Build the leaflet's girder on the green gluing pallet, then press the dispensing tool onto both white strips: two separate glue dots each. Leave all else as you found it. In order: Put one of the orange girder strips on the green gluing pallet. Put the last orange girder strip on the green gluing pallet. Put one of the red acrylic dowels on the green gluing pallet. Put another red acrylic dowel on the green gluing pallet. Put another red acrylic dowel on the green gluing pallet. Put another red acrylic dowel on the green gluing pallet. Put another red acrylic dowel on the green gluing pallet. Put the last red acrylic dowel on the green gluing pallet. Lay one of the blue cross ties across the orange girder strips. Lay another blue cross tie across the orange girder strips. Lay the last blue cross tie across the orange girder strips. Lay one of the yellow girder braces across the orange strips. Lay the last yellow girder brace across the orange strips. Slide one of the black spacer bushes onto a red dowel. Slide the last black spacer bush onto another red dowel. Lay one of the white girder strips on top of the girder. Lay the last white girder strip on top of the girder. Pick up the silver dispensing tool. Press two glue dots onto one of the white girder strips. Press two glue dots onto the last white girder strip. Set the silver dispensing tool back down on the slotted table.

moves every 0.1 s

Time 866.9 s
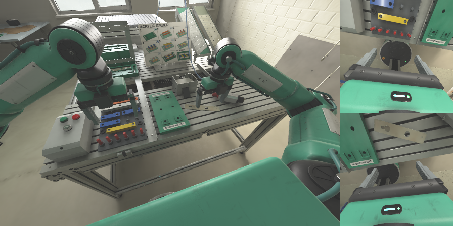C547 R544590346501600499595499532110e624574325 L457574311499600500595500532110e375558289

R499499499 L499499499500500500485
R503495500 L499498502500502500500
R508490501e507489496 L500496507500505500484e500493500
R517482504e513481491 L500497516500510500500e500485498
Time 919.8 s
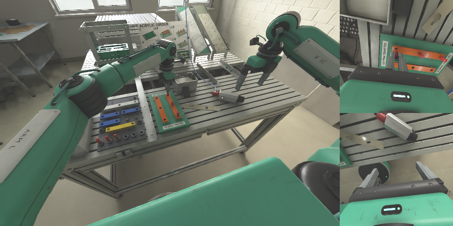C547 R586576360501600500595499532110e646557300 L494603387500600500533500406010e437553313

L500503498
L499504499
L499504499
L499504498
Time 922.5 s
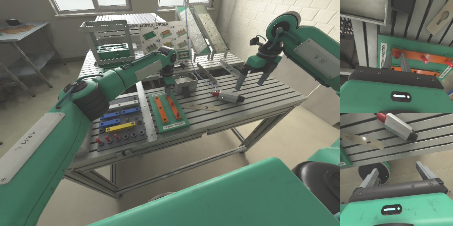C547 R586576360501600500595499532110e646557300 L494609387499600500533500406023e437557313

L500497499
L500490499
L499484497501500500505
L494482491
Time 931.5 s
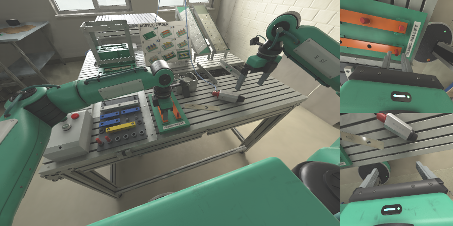C547 R586576360501600500595499532110e646557300 L492605341499600500532500405028e405559307

L484482491
L470485485
L458489480
L451492477
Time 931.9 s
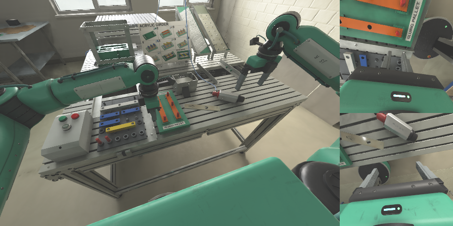C547 R586576360501600500595499532110e646557300 L478599334500600501532501405028e394556302

L450494475
L450496475e454500470
L450498476e456501468
L450499476e457502464
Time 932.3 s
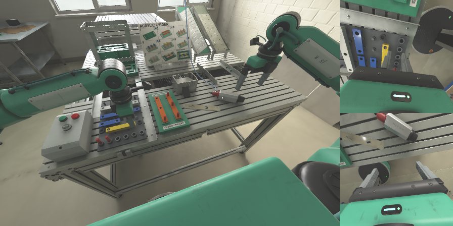C547 R586576360501600500595499532110e646557300 L457598324500600501532501405028e374556289

L450501476499499500500e459503461
L452502476e462502459
L455504478
L466506483500500500500
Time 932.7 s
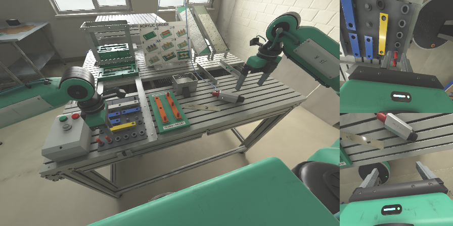C547 R586576360501600500595499532110e646557300 L437600315500600500533500406028e358557271

L478508489
L490505495
hold
L500500499
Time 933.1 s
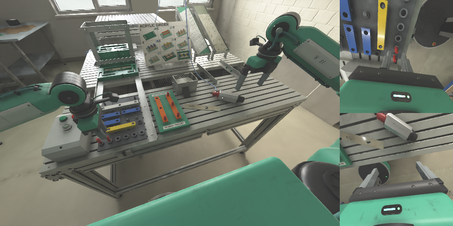C547 R586576360501600499595499532110e646557300 L433602313500600500533500406028e354559265

hold
hold
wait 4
L499507499
L499515499
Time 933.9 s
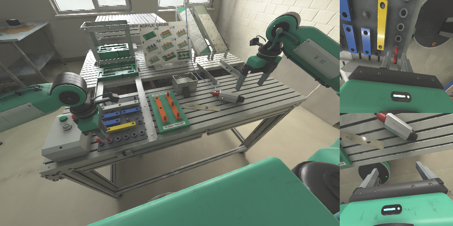C547 R586576360501600500595499532110e646557300 L433603313500600500533500406028e354560265

L499519499501500501500
L499517499
L500510499500500500500
hold
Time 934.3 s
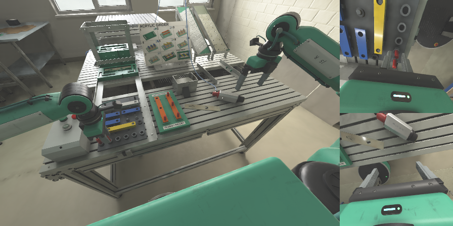C547 R586576360501600500595499532110e646557300 L433610313499600500533500406028e354563264

hold
L499499499500500500472
hold
hold
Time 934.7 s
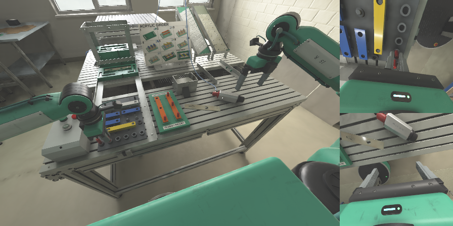C547 R586576360501600500595499532110e646557300 L433610313500600500533500406011e354563264

hold
L500498499
L500491499
L500484499
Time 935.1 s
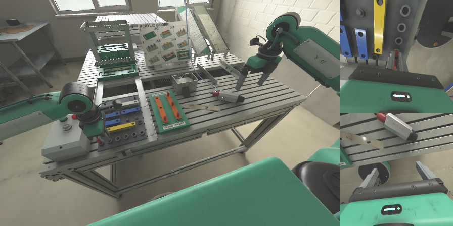C547 R586576360501600500595499532110e646557300 L433608313500600500533500406010e354563265

L504482502
L509483507
L520485518
L530488527
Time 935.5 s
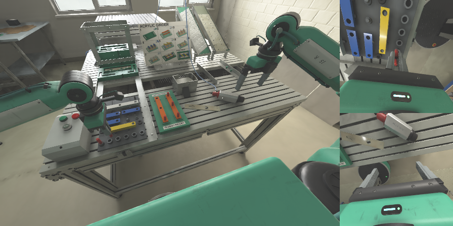C547 R586576360501600500595499532110e646557300 L438601317500600500533500406010e358559271

L537491533e533492540
L539493534
L539495534
L539496535501500499500
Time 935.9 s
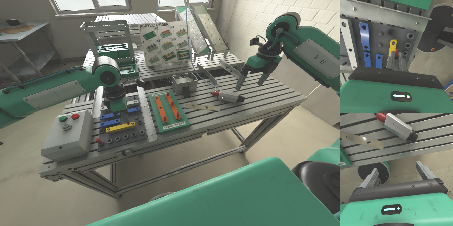C547 R586576360501600500595499532110e646557300 L454599332499600499533499406010e373556288

L539497535
L540498535
L540500535e543496525
L539502535
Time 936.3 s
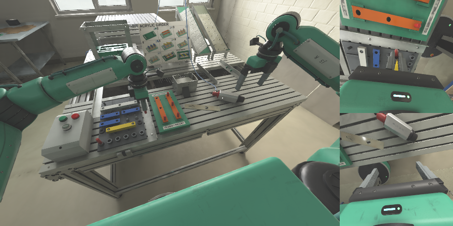C547 R586576360501600500595499532110e646557300 L471598348500600499533499406010e392555300

L536503533
L532505529501500499500
L521508519
L511510510
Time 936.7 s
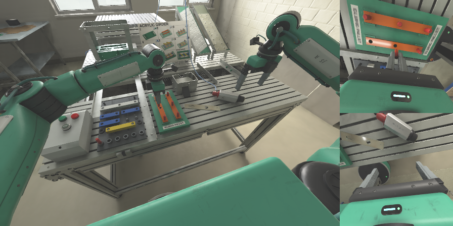C547 R586576360501600500595499532110e646557300 L483600360500600499533499406010e407555307

L503507504
hold
L499499499
hold
hold
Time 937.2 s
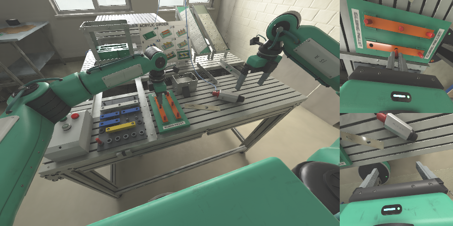C547 R586576360501600500595499532110e646557300 L485602362500600500533500406010e409556308

hold
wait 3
L499501498500500501500
L499502498
L499504499500500501500
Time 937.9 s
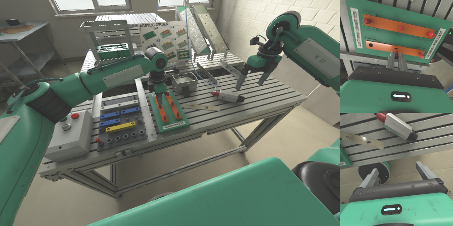C547 R586576360501600500595499532110e646557300 L485603361499600500533500406010e409556308

L499504499
L499504499
L500504499
L500504499
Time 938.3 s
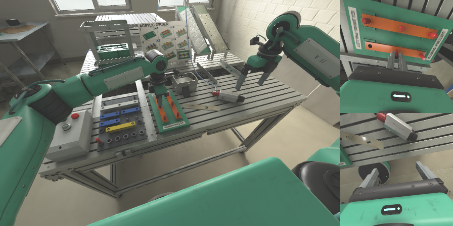C547 R586576360501600500595499532110e646557300 L485605362499600500533500406010e409558308

L499504498
L499504498
L499505499
L499505499
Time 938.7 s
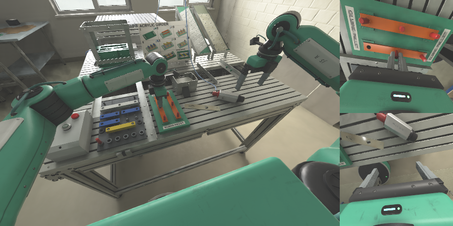C547 R586576360501600500595499532110e646557300 L485608361499600500533500406010e409559308

L499505499
L499504499
L499503499
hold
hold
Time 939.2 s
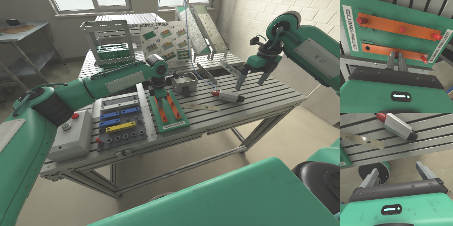C547 R586576360501600500595499532110e646557300 L485609361499600500533500406010e409560308

L499500499500500500513
hold
hold
hold
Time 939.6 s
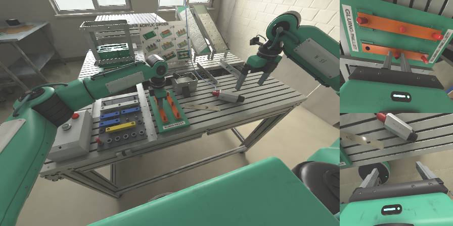C547 R586576360501600499595499532110e646557300 L485609361499600500533500406023e409560308

L500494498e502493501
L500486498
L496480496500500500505
L489481490
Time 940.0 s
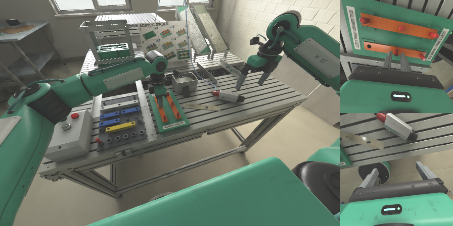C547 R586576360501600500595499532110e646557300 L485606361499600500533500406023e408556308

L479484482
L467488473
L460491467
L457493464
